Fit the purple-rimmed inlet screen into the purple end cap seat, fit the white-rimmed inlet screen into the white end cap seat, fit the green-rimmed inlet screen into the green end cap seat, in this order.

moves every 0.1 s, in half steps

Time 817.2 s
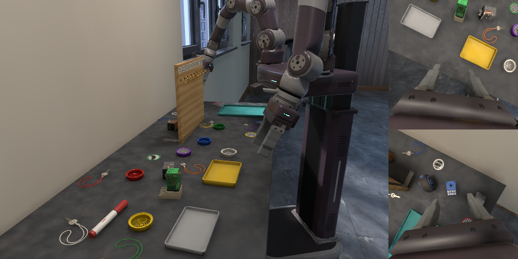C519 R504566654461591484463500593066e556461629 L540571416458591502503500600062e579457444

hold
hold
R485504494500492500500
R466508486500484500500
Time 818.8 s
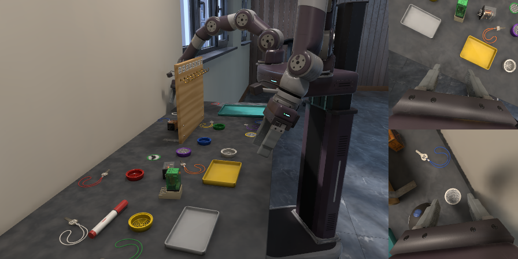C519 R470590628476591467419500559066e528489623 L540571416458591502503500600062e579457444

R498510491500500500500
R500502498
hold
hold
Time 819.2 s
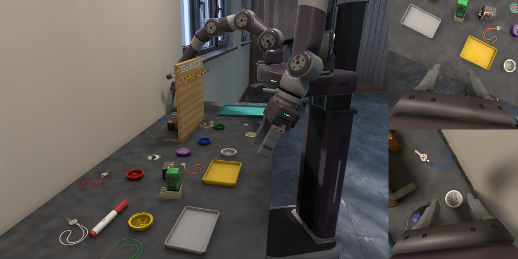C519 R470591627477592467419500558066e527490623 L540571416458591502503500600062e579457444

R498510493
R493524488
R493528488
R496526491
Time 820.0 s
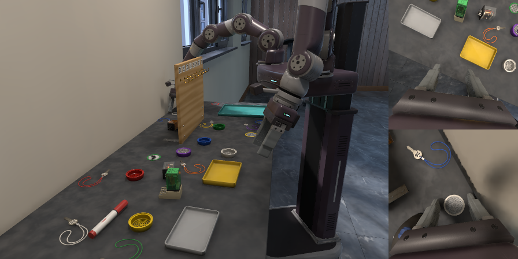C519 R468600624477591467419500558066e525498622 L540571416458591502503500600062e579457444

hold
R502500500
hold
hold
R502500500500500500481
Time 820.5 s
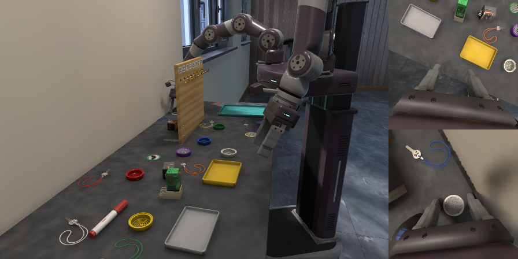C519 R468601624476591467419500558065e525498622 L540571416458591502503500600062e579457444

hold
hold
hold
R502500499500500500494
hold
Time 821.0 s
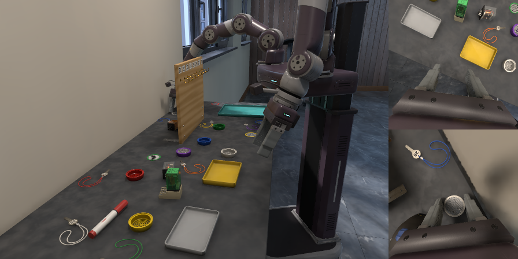C519 R468601624476592468419500558051e525498622 L540571416458591502503500600062e579457444

hold
R504486501
R503470503
R502452507
R508440508
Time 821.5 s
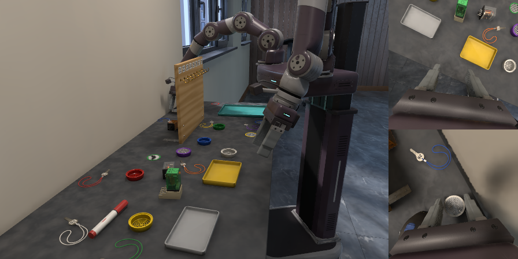C519 R468595624476592468419500559051e526493622 L540571416458591502503500600062e579457444

R521424517
R536418523
R562426525498502500500
R588444521498504500500
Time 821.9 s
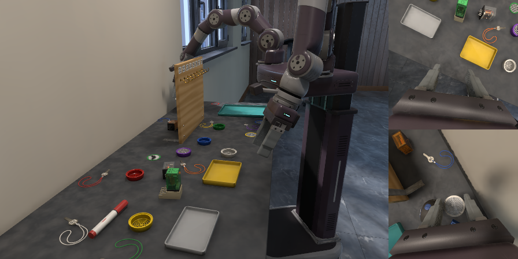C519 R476579629475591468420499559051e533478623 L540571416458591502503500600062e579457444

R603466508500504498500
R610484497500504498500
R612498488499504498500
R614506480499504498500
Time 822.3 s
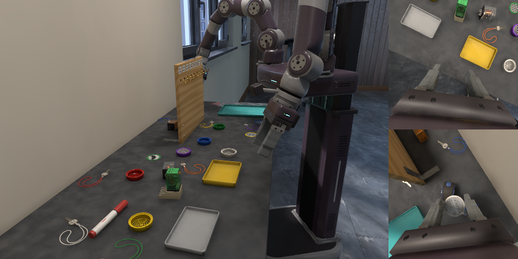C519 R499575629474591469422499562051e546466623 L540571416458591502503500600062e579457444

R612512471
R609516464499502498500
R604518453499500498500
R596518441
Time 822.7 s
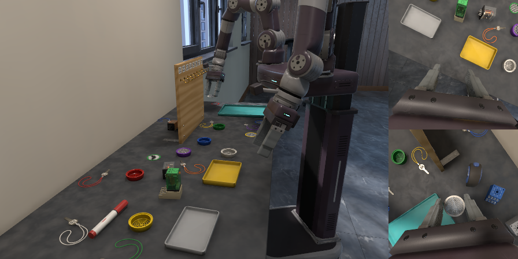C519 R522578622473591469423499564051e558463620 L540571416458591502503500600062e579457444

R583518427500492498500
R568518413500488498500
R548518401499484498500
R530514392498480500500
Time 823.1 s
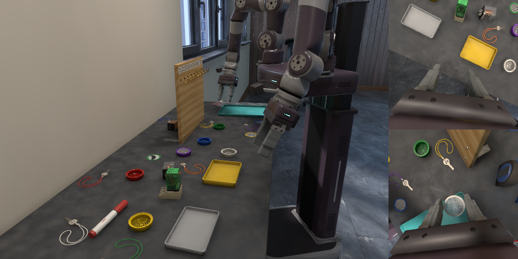C519 R536582603477592467418500558051e564463611 L540571416458591502503500600062e579457444

R512510390500478500500e495506435
R502508387498478500500e480504438
R496506390498476501500e472504438
R491504391498476501500
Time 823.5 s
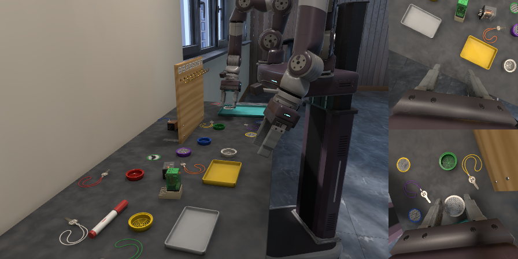C519 R537585579483592465410500543051e561464596 L540571415458591502503500600062e579457444

R487502390498478501500
R485500390498478501500
R485498390496476501500
R485498390496476501500
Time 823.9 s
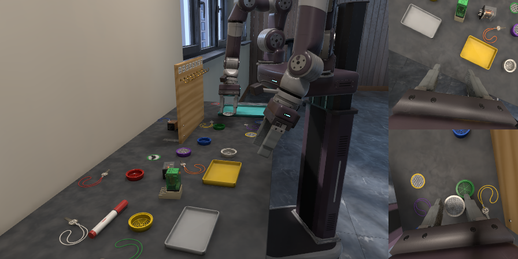C519 R535585554489592463404500527051e558466580 L540571415458591502503500600062e579457444

R485498390496478501500
R485498390498478500500
R485496390498478500500
R488496388496478501500
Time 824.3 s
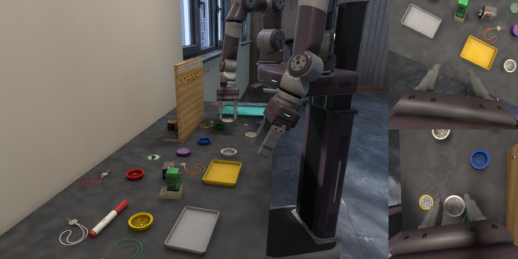C519 R532585530496592461401500511051e553467565 L540571415458591502503500600062e579457444

R488498388496480501500
R488500388498480500500
R490502389498482500500
R489504390498484501500
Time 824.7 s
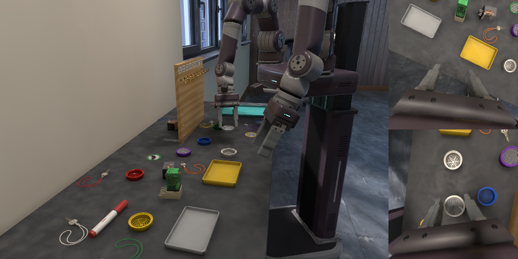C519 R530586505502592461400501496051e548470548 L540571415458591502503500600062e579457444

R490510403498486501500
R491514418498490501500
R490516438496494501500
R492516457
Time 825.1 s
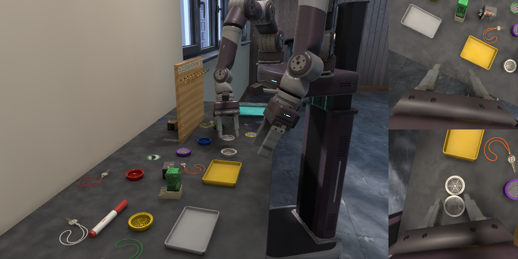C519 R528589487505592461401500488051e546476536 L540571415458591502503500600062e579457444

R495510478
hold
R500498500500500500500
hold
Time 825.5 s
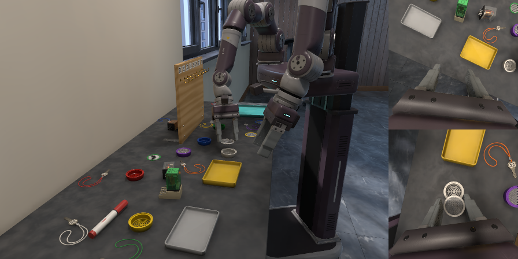C519 R527591484505591460401500488051e546478535 L540571415458591502503500600062e579457444

hold
R501502486
R503508472
R503512470
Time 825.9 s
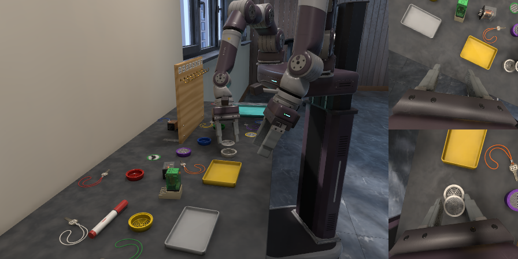C519 R527592481505592460401500487051e546480533 L540571415458591502503500600062e579457444

R503510472
R501510480
R501512486
R502510492
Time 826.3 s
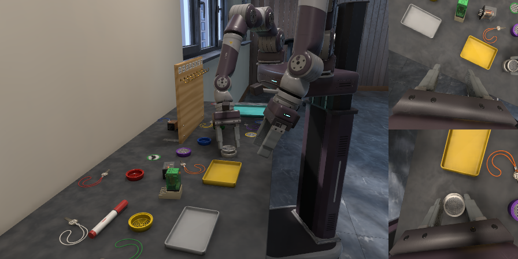C519 R527595475505592460401500487051e546484529 L540571415458591502503500600062e579457444

R502508499
R501504502
hold
hold
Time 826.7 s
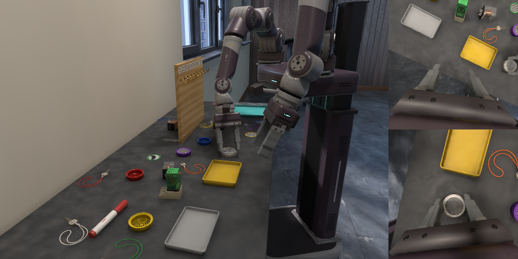C519 R527596475505592460401500487051e546485529 L540571415458591502503500600062e579457444

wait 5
R503498503
R503500503
hold
hold
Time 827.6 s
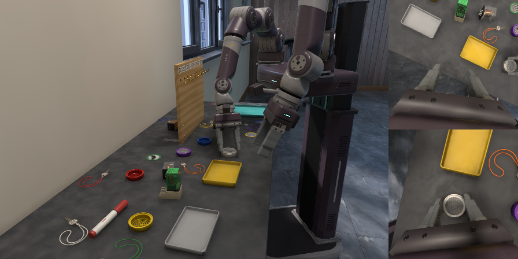C519 R528597475505592460401500487051e546485529 L540571415458591502503500600062e579457444

hold
R501498502500500500511
hold
hold
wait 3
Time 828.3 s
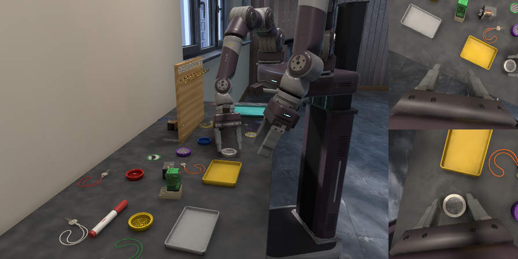C519 R527597475505592460401500487062e546485529 L540571415458591502503500600062e579457444

R502476509 L489498512500502500500
R502454519 L476498523500506500500
R502444544498504501500 L463500536500508500500
R503444573500508500500 L452500544500510502506
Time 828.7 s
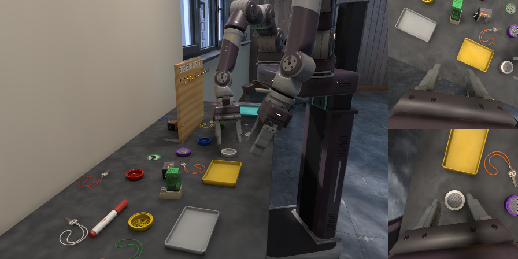C519 R528589480504591459401500489062e547477533 L535571420458591504507499600062e575457446

R508456596500512500500 L443500550500512502500
R511470608500514500500 L437500555500514502500
R514482612500514498500 L435500558500514502500
R516490615500516498500 L433500558500514502500
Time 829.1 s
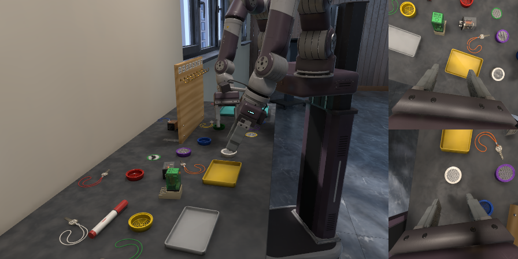C519 R529581501500591458400500499062e550467548 L521572431458591507517500599068e567458452

R518496615502520500500 L433502558500512502500
R518500615502520500500 L433500558501512502500
R520500616502522499500 L433500558501512502500
R520502614500524498500 L433500556500510502500
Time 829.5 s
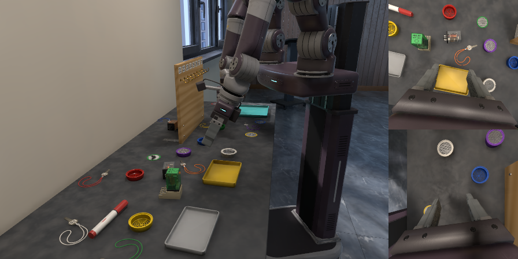C519 R532581526494591459401500514062e556464565 L506573443459591511526500597068e557460458

R518502613500524500500 L433500556500510502500
R518502613502524500500 L433500556500510502500
R518500613502526499500e515490559 L433500556501508502500e479508518
R518500613502528499500 L431498556501508502500
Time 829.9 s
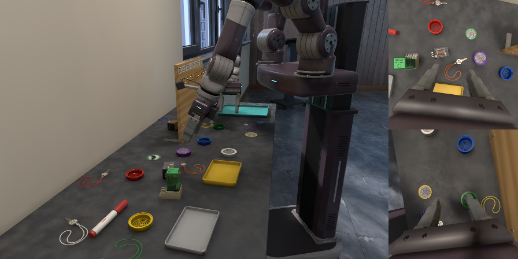C519 R535581551486591460405500532062e561462580 L491574455460590514532500595068e549463465

R518498613502528500500e502488560 L431500556500506500500e481510518
R518496613502530500500 L431500556500506502500
R517494611502530499500 L433502558500506502500
R514492612502530499500 L433504556501504502500
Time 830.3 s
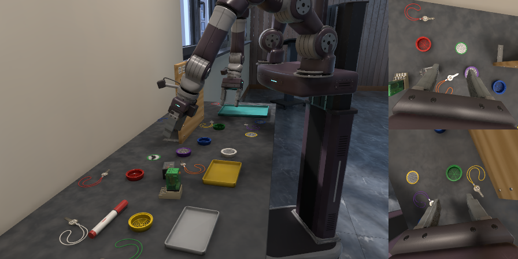C519 R538580575478590464415500552062e563460594 L476575467461590516537500593068e541468472

R514490612502532500500 L434512552501504502500
R514488612502534500500 L437524549
R512484614502534499500 L447538543500502502500
R508482613502534499500e524486555 L457546535
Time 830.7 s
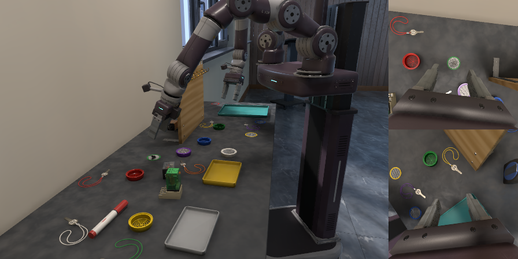C519 R541577600470590470430500571062e568457610 L463581477461590517539500592068e533478478

R506480612502534499500 L470548524
R504476612502536499500 L480546514
R502476601502534499500 L490538506
R500478586502528499500 L498528501
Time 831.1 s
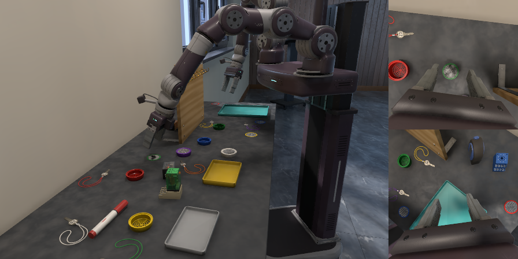C519 R541573624463591479450500587062e573454620 L458591482461590517539500592068e528488480

R498482567502522500500 L500514498
R499486549502518500500
R502490525
hold
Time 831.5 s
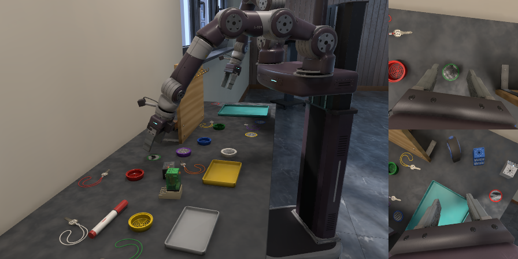C519 R541570634461591484462500592062e574452623 L458593482460590517539500592068e528490480

R502498500
R500498500500500500500
hold
hold
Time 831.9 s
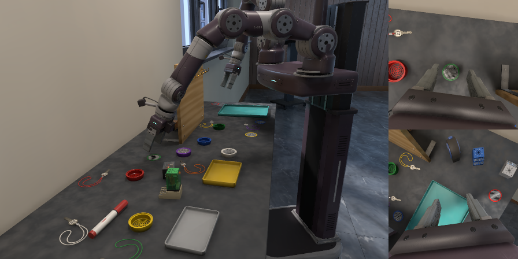C519 R541570635461591484462500592062e574452624 L458593481460590517539500592068e528490480

hold
hold
R503498497
L502498499
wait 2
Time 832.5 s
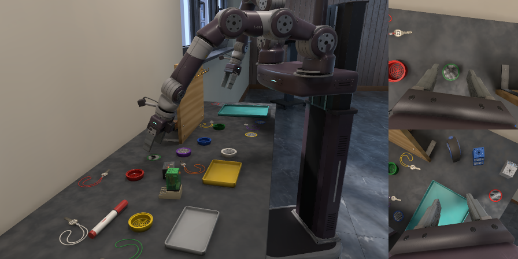C519 R541570634461591484462500592062e574452623 L458593481460590517539500592068e528490480

L498512500
L494526499
R500500498 L494530499
L497526497
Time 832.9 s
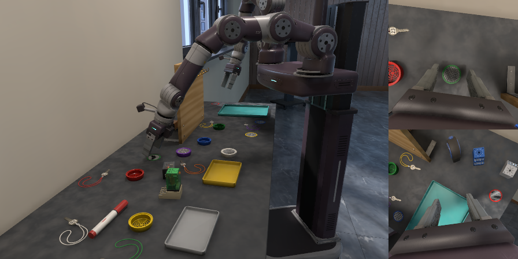C519 R541570634461591484462500592062e574452623 L457598481460590517539500592068e527495480

R502498499 L499522498
L500516498
L502514500
L500510500
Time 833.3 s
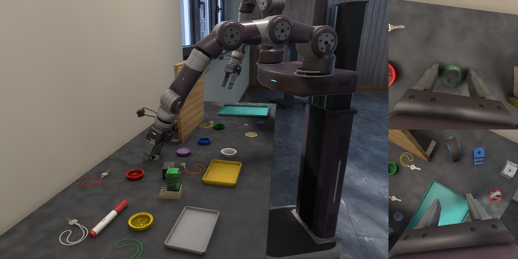C519 R541570634461591484462500592062e574452623 L456602481460590517539500592068e526499480

hold
hold
hold
hold
L502500499500500500479
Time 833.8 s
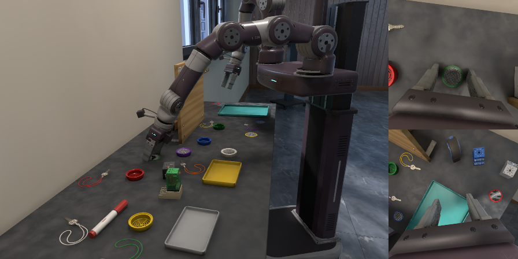C519 R541570634461591484462500592062e574452623 L456603481460590517539500592064e526500480

hold
hold
hold
L502500499500502500494
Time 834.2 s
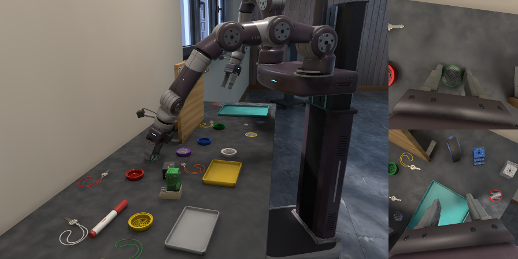C519 R541570634461591484462500592062e574452623 L456603481460590517539500592051e526500480

hold
hold
L502488499
L504472499
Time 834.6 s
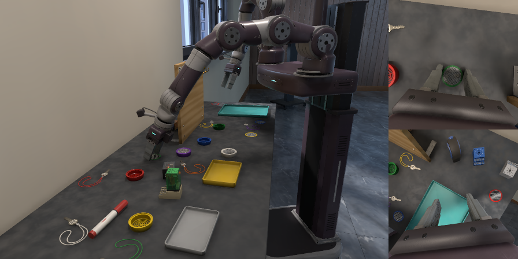C519 R541570634461591484462500592062e574452623 L457601481460590517540500592051e527499480

L513454499
L525442498500504500500
L550438498500510500500
L574442499500516500500
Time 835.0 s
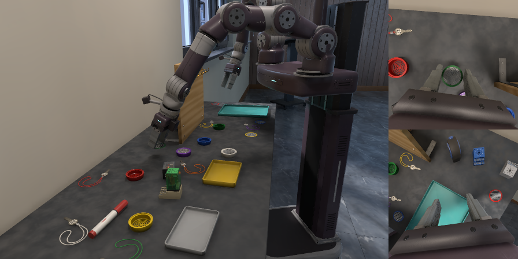C519 R541570634461591484462500592062e574452623 L464589481460590519544501590051e530486479

L594456504500522498500
L605470509500526498500
L609482516500528498500
L609490524501530496500
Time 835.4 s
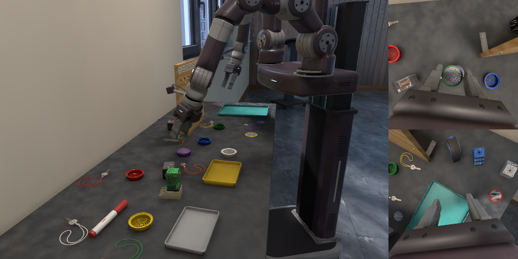C519 R541570634461591484462500592062e574452623 L486583484464590526560501580051e540472478

L605496535501534496500
L597498548502536499500
L586500560502538499500
L576502570500538498500
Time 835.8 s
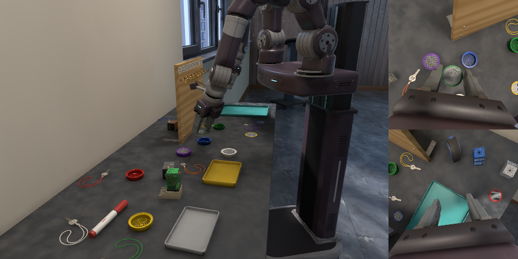C519 R541570634461591484462500592062e574452623 L505583495473590534579500561051e548467480

L561502578500538498500
L554502583500538498500
L547506587500538498500
L540506592502538500500
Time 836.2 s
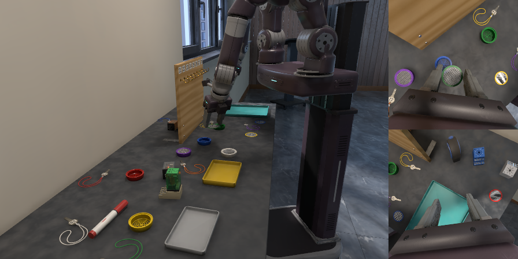C519 R541570634461591484462500592062e574452623 L516584513484590540593500537051e550466490

L538508598502538500500
L534508601502538500500
L529512602502536500500
L524516598502532500500
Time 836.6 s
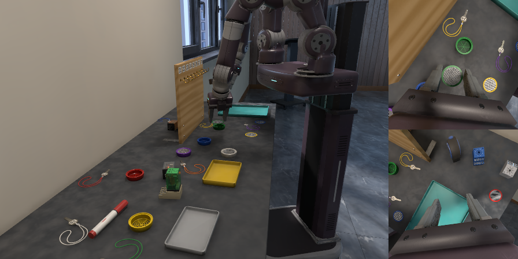C519 R541570634461591484462500592062e574452623 L523587535496590542599500511051e549468503

L518518587502526499500
L513520573502520499500
L509520556502512500500
L505516538501506502500
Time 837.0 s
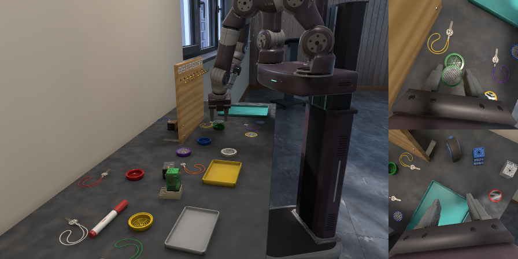C519 R541570634461591484462500592062e574452623 L525591549502590543600499498051e548473514

L504508519
L501502506502500500500
hold
hold
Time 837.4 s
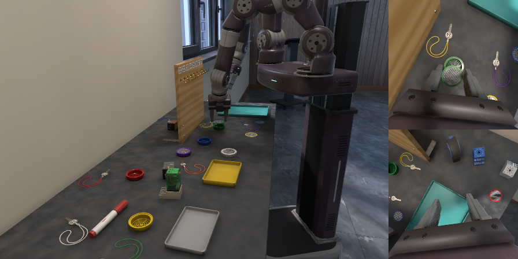C519 R541570634461591484462500592062e574452623 L525592551501590543600500498051e548475516

hold
hold
L504504509
L506510520
L505512522
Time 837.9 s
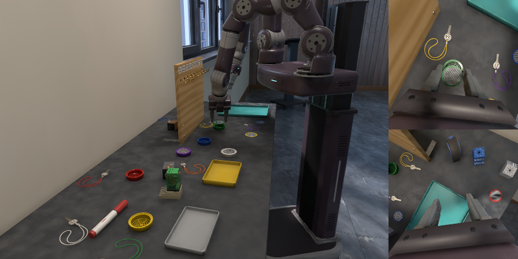C519 R541570634461591484462500592062e574452623 L526594554502590543600499497051e548476518

L504512519
L503514513
L502514507
L501510502
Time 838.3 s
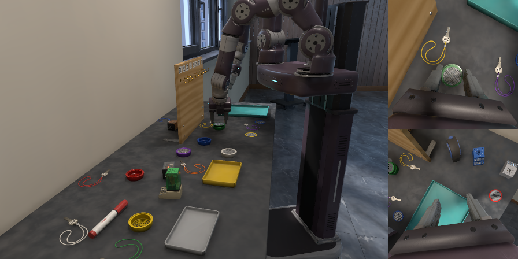C519 R541570634461591484462500592062e574452623 L526597556501590543600500498051e548479520

L502506500
L502504499
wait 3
L500498498
hold
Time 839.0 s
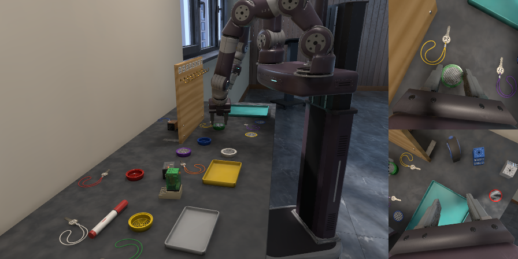C519 R541570634461591484462500592062e574452623 L526598556501590543600500498051e547481521

hold
L500500498500500500511
hold
hold
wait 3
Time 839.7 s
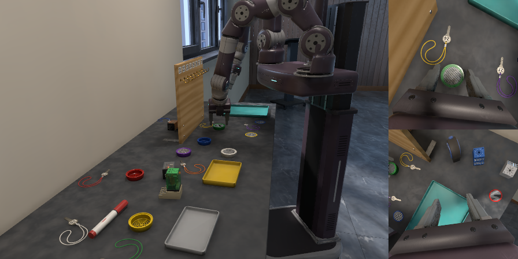C519 R541570634461591484462500592062e574452623 L526598556501590543600500498062e547481521

L503478495
L503456486500498500500
L502440467500494500500
L502430449500488500500
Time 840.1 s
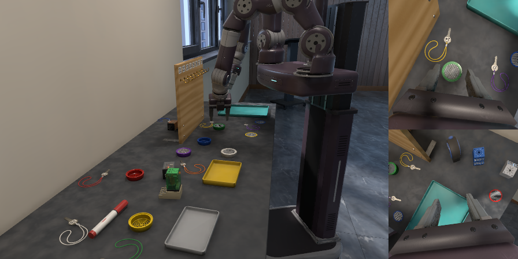C519 R541570634461591484462500592062e574452623 L526590553500590543600500500062e549473517

L502430433498484500500
L503434420498480500500
L501440410498478500500
L500448405499476498500
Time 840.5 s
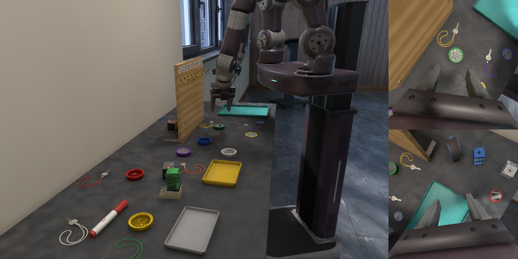C519 R541570634461591484462500592062e574452623 L526575537493590543599500514062e556459506

L500454403499474498500
L499458403498474500500
L498466413498478500500
L499474426499480498500
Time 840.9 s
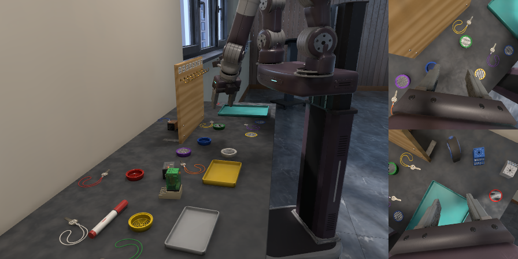C519 R541570634461591484462500592062e574452623 L525566517486590541595500532062e562451494

L498480440498484500500
L498486456498488500500
L502492476
L502498490498498500500
